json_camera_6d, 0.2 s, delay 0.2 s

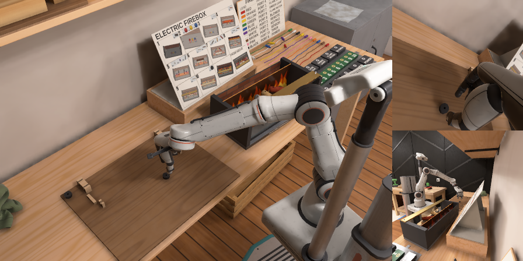R -118 134 1487, 1 73 68, -43 -61 67, 24, tips 22 34 177, 22 98 178, 9 62 105, -14 57 94, -30 55 85. Base. Camera 1199, 0 -73 -68
{"arm": {"position": [-0.118, 0.134, 1.487], "rotation": [-0.904, 0.297, -0.306, -0.426, -0.612, 0.666], "gripper": 0.024, "thumb": [0.022, 0.034, 0.177], "index": [0.022, 0.098, 0.178], "middle": [0.009, 0.062, 0.105], "ring": [-0.014, 0.057, 0.094], "little": [-0.030, 0.055, 0.085]}, "base": [0.000, 0.000, 0.000]}

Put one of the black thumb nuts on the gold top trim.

{"arm": {"position": [-0.123, 0.157, 1.505], "rotation": [-0.903, 0.290, -0.316, -0.429, -0.612, 0.664], "gripper": 0.024, "thumb": [0.022, 0.034, 0.177], "index": [0.022, 0.098, 0.178], "middle": [0.009, 0.062, 0.105], "ring": [-0.014, 0.057, 0.094], "little": [-0.030, 0.056, 0.084]}, "base": [0.000, 0.000, 0.000]}
